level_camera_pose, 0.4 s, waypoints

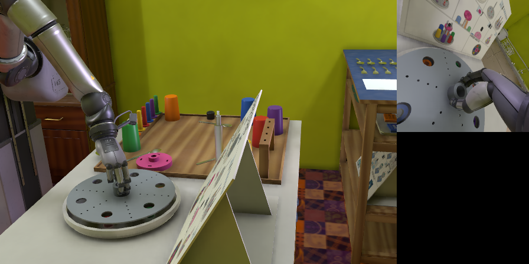R -201 479 900, 0 100 0, 41 0 -91, 29, tips 12 17 104, 20 59 105, 5 59 105, -9 36 46. Base. Camera 1336, -2 37 93, 100 4 0
R450620475500600500541500409029t500500500i500500500m500500500r500500500 B500500500

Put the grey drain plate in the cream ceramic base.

R450621475500600500542500409014t502522494i498489497m500490497
